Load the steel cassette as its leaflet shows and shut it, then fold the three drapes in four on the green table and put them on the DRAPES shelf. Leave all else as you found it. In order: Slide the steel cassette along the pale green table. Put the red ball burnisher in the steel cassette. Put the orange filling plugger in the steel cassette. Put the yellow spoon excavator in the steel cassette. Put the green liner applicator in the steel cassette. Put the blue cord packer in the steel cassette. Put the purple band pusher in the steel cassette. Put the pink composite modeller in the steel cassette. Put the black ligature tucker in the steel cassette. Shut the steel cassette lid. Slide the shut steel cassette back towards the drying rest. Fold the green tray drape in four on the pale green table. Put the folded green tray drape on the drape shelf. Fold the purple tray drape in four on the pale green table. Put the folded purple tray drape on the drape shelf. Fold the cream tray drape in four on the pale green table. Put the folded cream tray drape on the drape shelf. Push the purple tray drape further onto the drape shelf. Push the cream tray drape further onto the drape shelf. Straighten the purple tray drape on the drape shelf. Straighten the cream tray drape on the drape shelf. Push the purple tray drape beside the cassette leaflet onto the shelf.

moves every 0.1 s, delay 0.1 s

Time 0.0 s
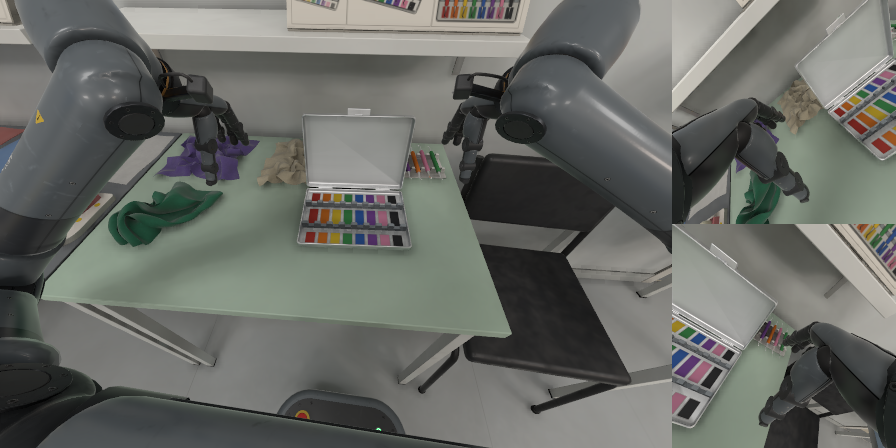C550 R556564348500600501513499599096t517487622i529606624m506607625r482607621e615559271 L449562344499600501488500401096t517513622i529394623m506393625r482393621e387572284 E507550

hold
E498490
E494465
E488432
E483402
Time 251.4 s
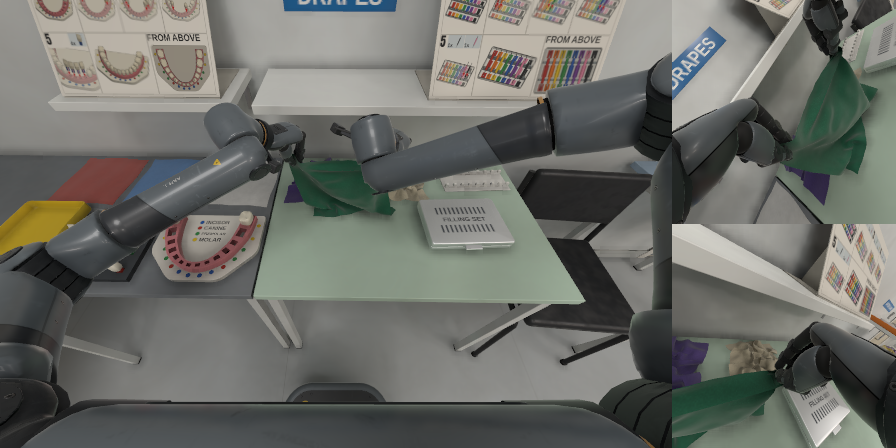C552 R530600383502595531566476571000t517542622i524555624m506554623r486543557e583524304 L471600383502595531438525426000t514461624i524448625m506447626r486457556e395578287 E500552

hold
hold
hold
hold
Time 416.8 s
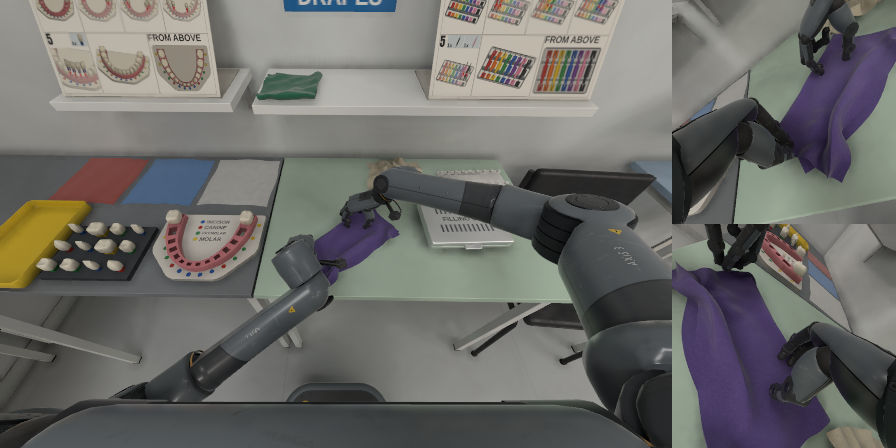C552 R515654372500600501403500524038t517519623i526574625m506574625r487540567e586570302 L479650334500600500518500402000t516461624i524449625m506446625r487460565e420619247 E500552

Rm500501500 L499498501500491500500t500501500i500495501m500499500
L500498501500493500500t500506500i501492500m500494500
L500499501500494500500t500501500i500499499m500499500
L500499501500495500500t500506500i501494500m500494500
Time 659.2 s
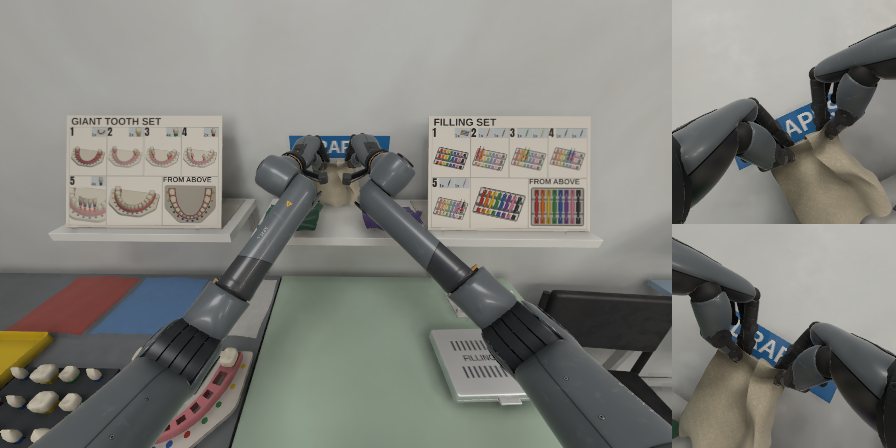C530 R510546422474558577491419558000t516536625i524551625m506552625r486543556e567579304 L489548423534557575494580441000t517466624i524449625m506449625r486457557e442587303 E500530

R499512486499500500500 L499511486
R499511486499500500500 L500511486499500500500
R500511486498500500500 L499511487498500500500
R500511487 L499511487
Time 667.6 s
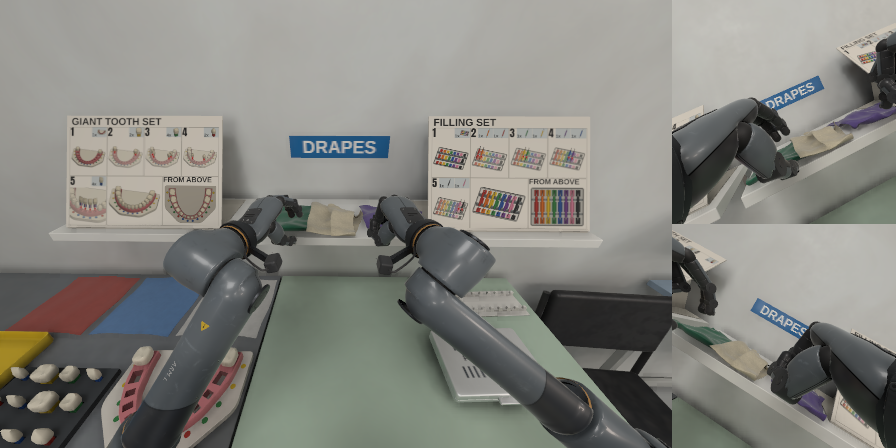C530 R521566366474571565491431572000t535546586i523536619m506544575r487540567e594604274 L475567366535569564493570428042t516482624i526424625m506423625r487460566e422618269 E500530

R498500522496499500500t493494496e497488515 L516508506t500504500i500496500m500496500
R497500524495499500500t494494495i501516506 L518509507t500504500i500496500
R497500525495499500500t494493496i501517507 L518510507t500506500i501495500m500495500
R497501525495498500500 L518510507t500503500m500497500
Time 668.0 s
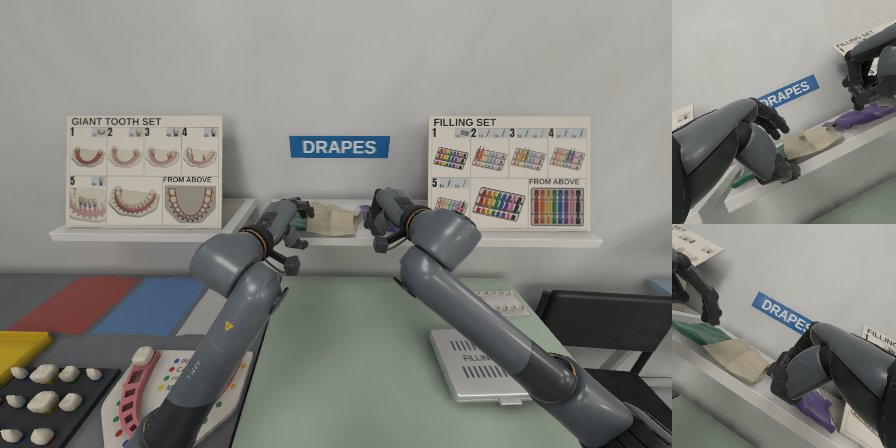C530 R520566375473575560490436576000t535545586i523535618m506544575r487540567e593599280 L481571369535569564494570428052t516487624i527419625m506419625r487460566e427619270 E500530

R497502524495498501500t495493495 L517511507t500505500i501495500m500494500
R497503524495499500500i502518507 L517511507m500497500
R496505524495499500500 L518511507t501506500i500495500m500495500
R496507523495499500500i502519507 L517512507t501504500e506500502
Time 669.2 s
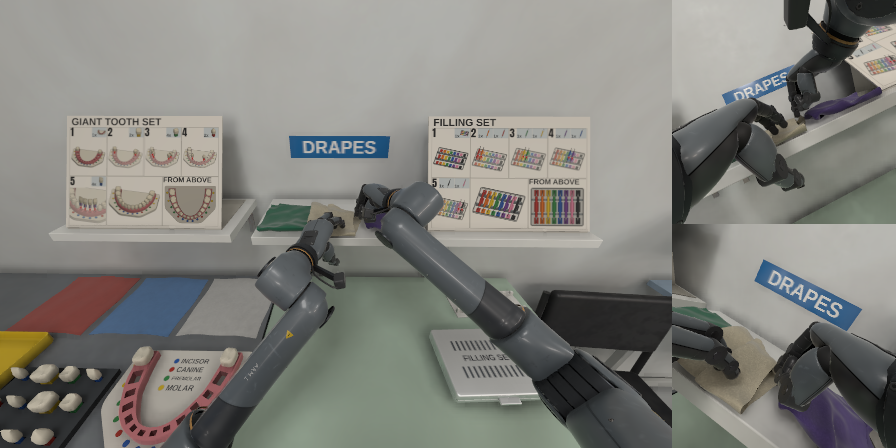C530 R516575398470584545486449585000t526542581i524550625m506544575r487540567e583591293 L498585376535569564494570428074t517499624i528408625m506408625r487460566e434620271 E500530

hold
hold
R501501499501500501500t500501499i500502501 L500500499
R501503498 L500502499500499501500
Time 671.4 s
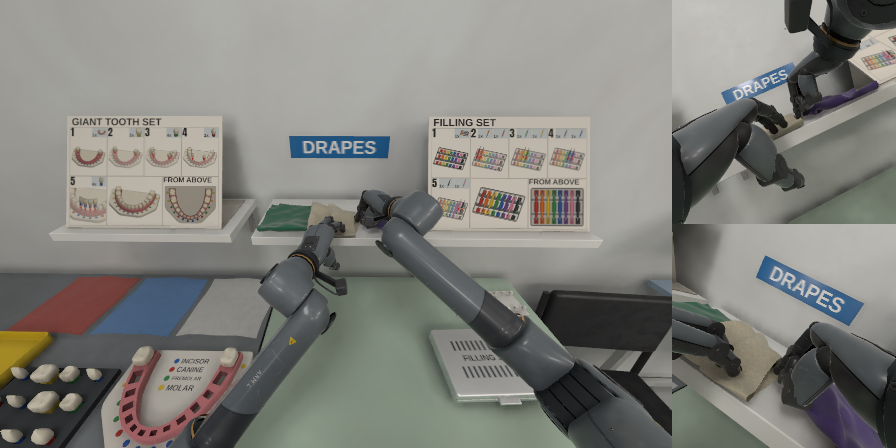C530 R516578398469583546487448585000t524543581i523547624m506544575r487540567e584593291 L498588376534569564494570429075t517499624i528408625m506407624r487460566e434622269 E500530

R500500502496503500500
R500500502495504500500
R500499503495504501500 Lm500504501
R500499503496504500500
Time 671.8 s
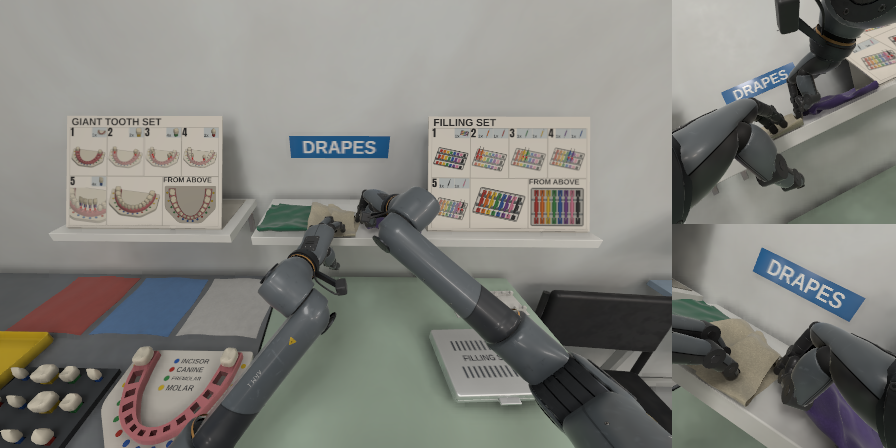C530 R516579398471586542490453588000t524543581i523547624m506544575r487540567e582592293 L498588376534569564494570429075t517499624i528408625m506407624r487460566e434621269 E500530

R500500504496504500500
R500500505495504500500 Lm500505500
R500500505495504500500
R500499505496504500500
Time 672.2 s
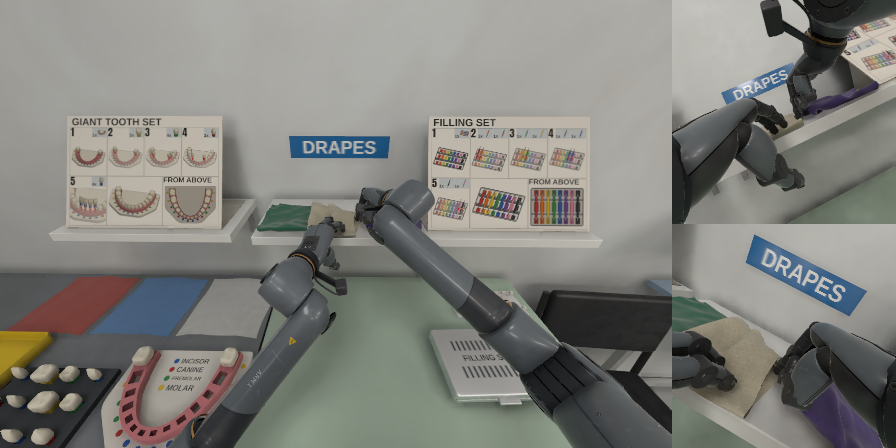C530 R517579400473588538496459591000t524543581i523547624m506544575r487540567e579590295 L498588376534568565494570429075t517499624i528408625m506407625r487460566e434621269 E500530

R500500506496504500500
R500500506495504500500
R500500506496503500500
R500500506
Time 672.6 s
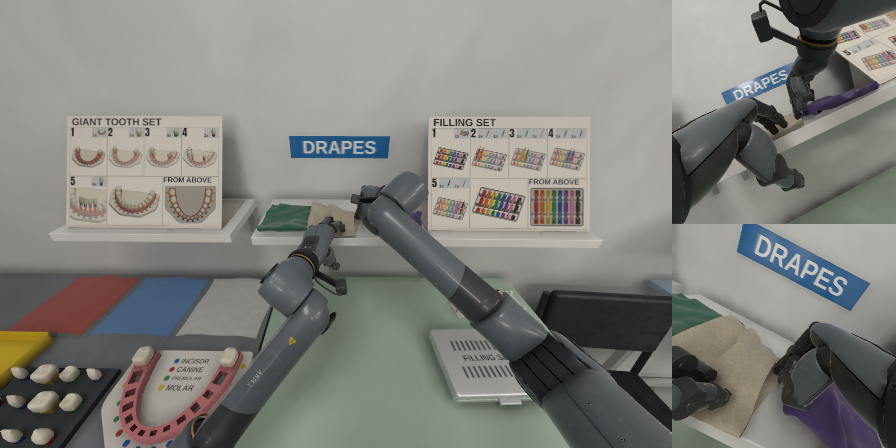C530 R517579402474591533502466594000t524543581i523547624m506544575r487540567e576587298 L498588376534568565494570429075t517499624i528408625m506407625r487460566e434621269 E500530

R500500506
R500500506
R500499506
R500499506
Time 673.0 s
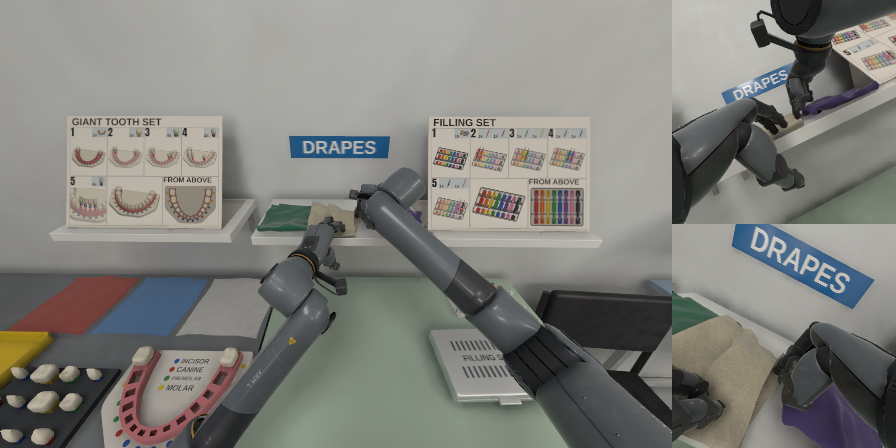C530 R517579405475591532503467595000t524543581i523547624m506544575r487540567e574585300 L498588376534568565494570429075t517499624i528408625m506407625r487460566e434621269 E500530

R500500506
R500501506
R500501506 Lm500504499
R500500505
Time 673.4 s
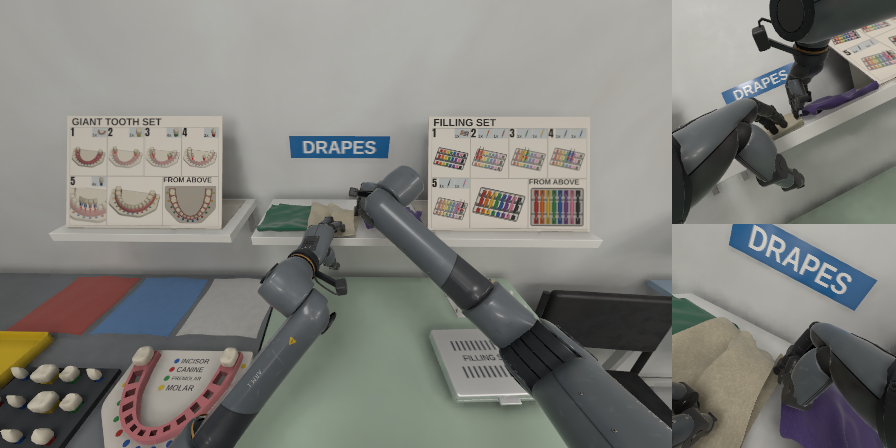C530 R517579407475591532503467595000t524543581i523547624m506544575r487540567e573584301 L498588376534568565494570429075t517499624i528408625m506407625r487460566e434621269 E500530

R500499505
R500499506
R500500506
R500501506 Lm500503501
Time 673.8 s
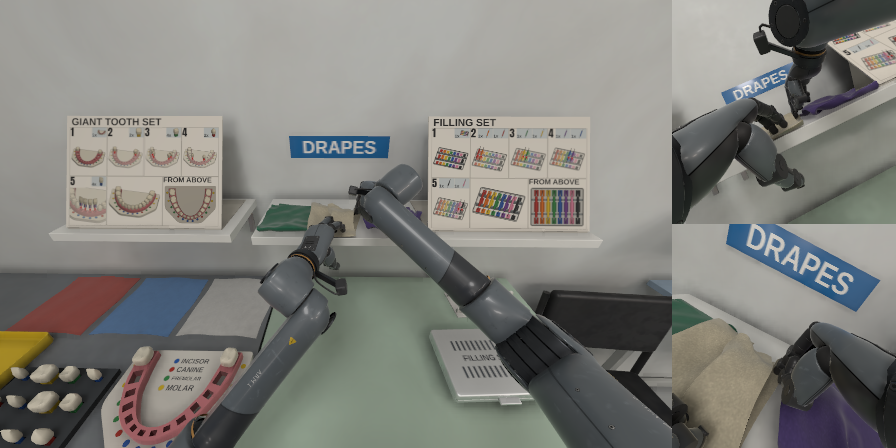C530 R516578410475591532503467594000t524543581i523547624m506544575r487540567e572583301 L498588376534568565494570429075t517499624i528408625m506408624r487460566e434621269 E500530

R500500506
R500499506
R500499505
R500500505
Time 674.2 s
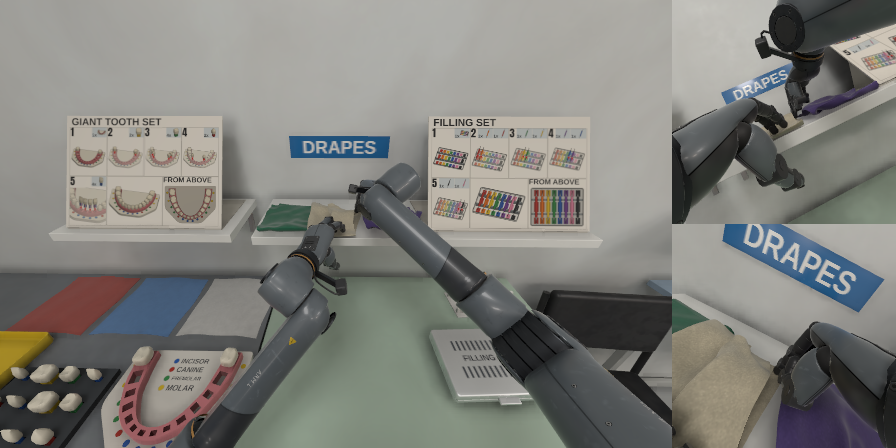C530 R517578412475591532503467594000t524543581i523547624m506544575r487540567e570581302 L498588376534568565494570429075t517499624i528408625m506407625r487460566e434621269 E500530

R500501506
R500500506
R500500506
R500500506
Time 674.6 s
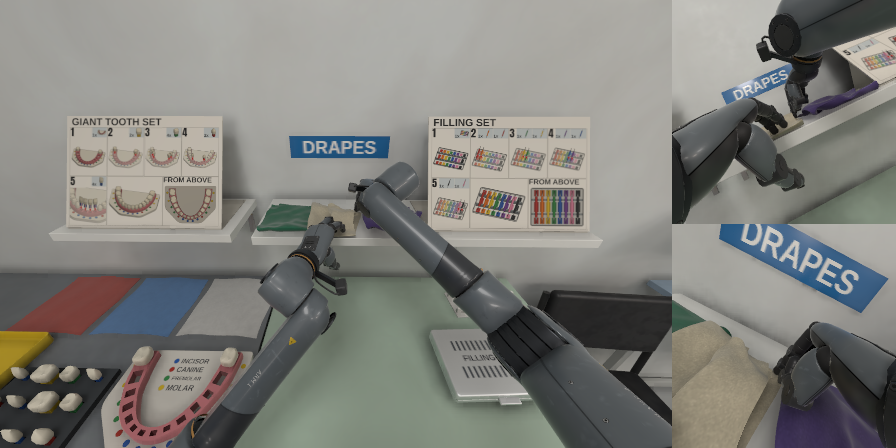C530 R516579415475591532503468595000t524543581i523547624m506544575r487540567e569580303 L498588376534568565494570429075t517499624i528408625m506407625r487460566e434621269 E500530

R501500506
R500500506
R500500504
hold
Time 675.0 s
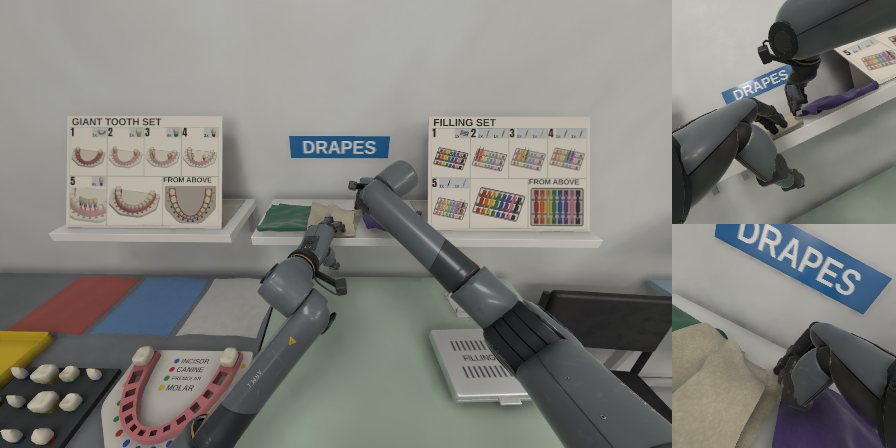C530 R517579417475591532503468595000t524543581i523547624m506544575r487540567e567578304 L498588376534568565494570429075t517499624i528408625m506407625r487460566e434621269 E500530

hold
hold
R500495501 L500500500
R501489500 L500498500
R503484494500500501500 L500496500499501500500
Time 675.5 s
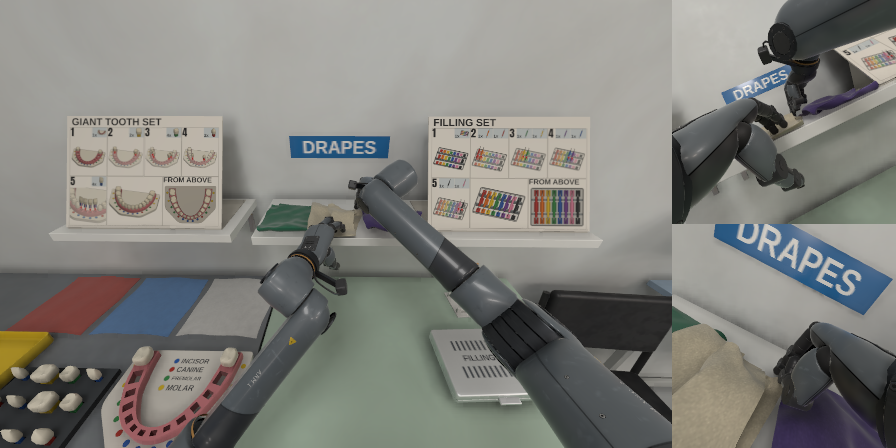C530 R517578418475591532503467594000t524543581i523547624m506544575r487540567e567578305 L498588376534569564494570429075t517499624i528408625m506407625r487460566e434621269 E500530

R506482487 L500494499
R509481478 L500491499
R511481471e522505492 L500489498m500499500
R513484468502500499500e525509489 L501489498m500498500
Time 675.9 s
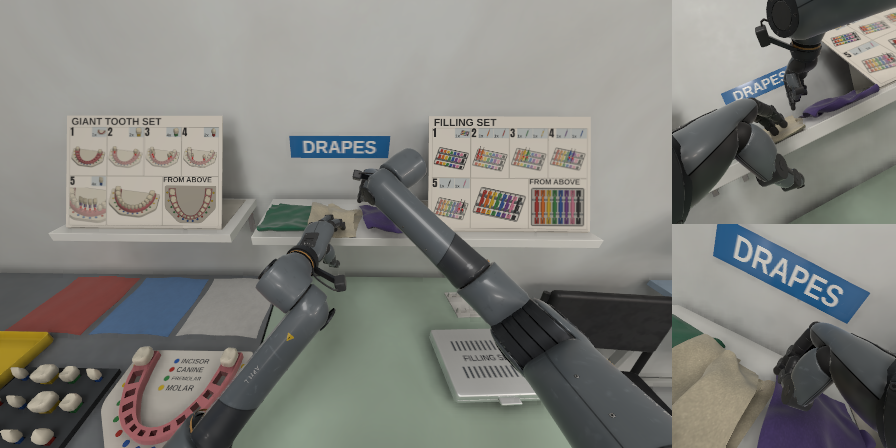C530 R519570412474591532503467594000t524543581i523547624m506544575r487540567e571578303 L498586376534569564493569428073t517499624i528408625m506410625r487460566e434620270 E500530

R514490466503500499500e526513486 L501490498m500497500
R516495465503501499500 L500490499
R517497465504501499500 L500489499
R517499465505500499500 L500489499
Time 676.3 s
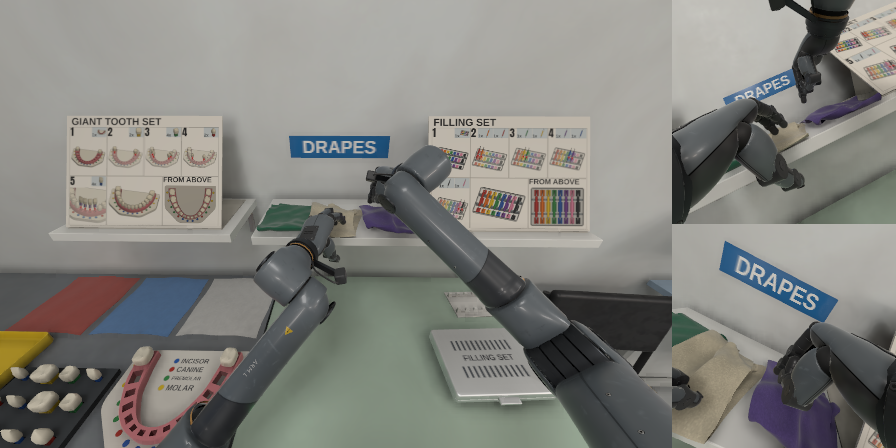C530 R525565398475590537504463593000t524543581i523547624m506544575r487540567e582583297 L498581375535569564493569428075t517499624i528408625m506408625r487460566e434619273 E500530

R518499465505500499500 L500490499499500500500
R519500466505500499500 L500490499
R520502467505500499500 L500490498499500500500
R523507471504501499500 L501490498498500500500
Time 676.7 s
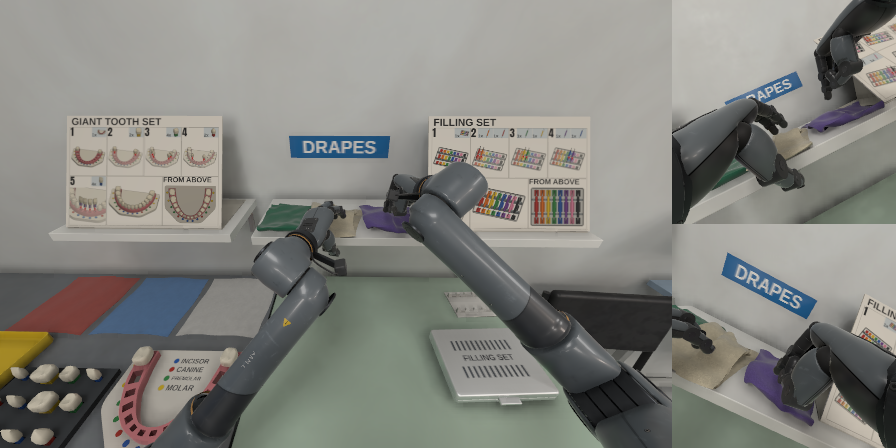C530 R533564383477586545504455589000t524543581i523547624m506544575r487540567e592591287 L498576375535570563493569428075t517499624i528408625m506408625r487460566e434618276 E500530

R526510474504501499500 L501490499498500500500
R528513477503500499500 L500489499498500500500
R529515480503500499500 L500490499498500500500
R530516481503500499500 L501490499498500500500
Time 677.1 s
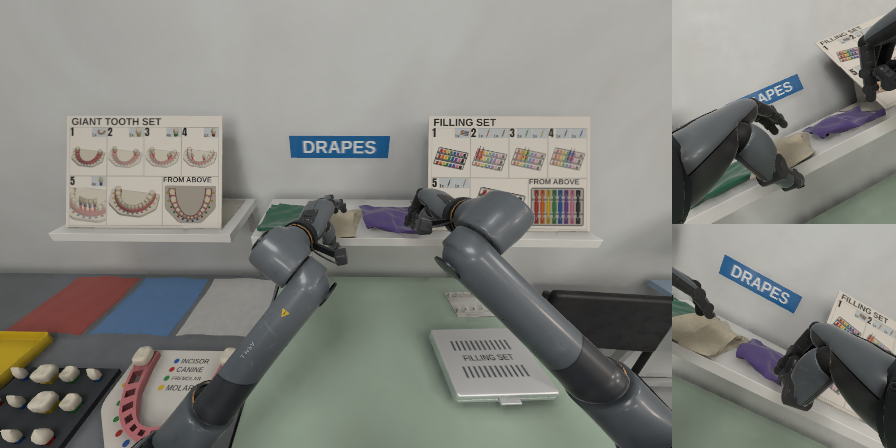C530 R544568371479584551504449586000t524543581i523547624m506544575r487540567e601598273 L499572374535571561494567426075t517499624i528408625m506408625r487460566e435615279 E500530

R529516480503500499500 L501490499498500501500
R529516481503501500500 L500489499498500501500
R529517482503501500500 L500489499497500500500
R529520486 L501490499497500500500
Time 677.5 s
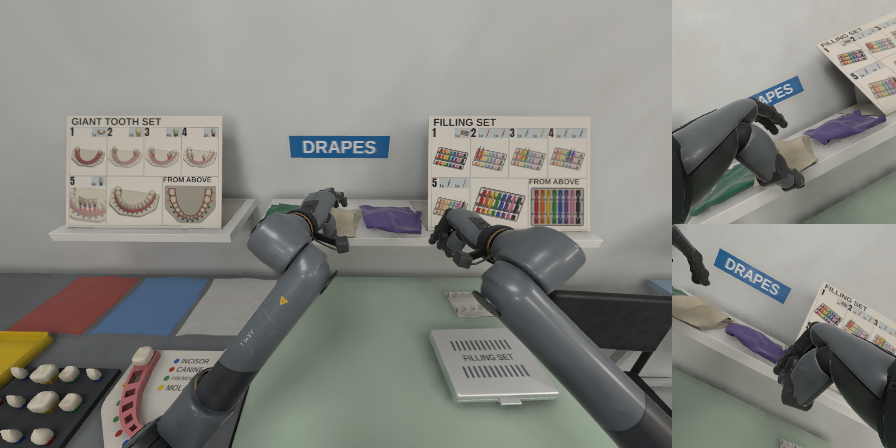C530 R557575363480581555504444583000t524543581i523547624m506544575r487540567e607603255 L499568374534573559493564424075t517499624i528408625m506408625r487460566e436613282 E500530

R528523490501500500500 L501490499497500500500
R527525494 L501490499497500500500
R527527496 L501490500497500501500
R527527496 L501490500497500501500e498488511
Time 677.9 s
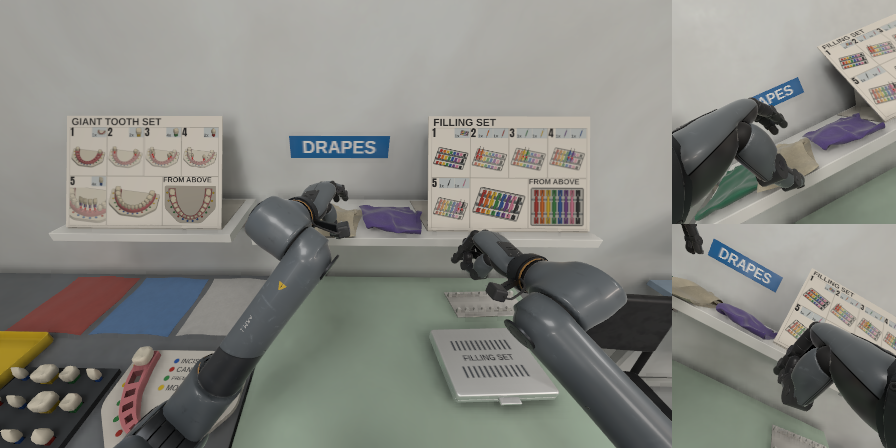C530 R570585358480580557504443582000t524543581i523547624m506544575r487540567e608606239 L499563373534576555493561421075t517499624i528408625m506408625r487460566e438609286 E500530

R526527496 L502490499497500500500e495488511
R523523497 L501491499498500500500e497490509
R519519498 L501493500498500500500
R514514499 L501495500
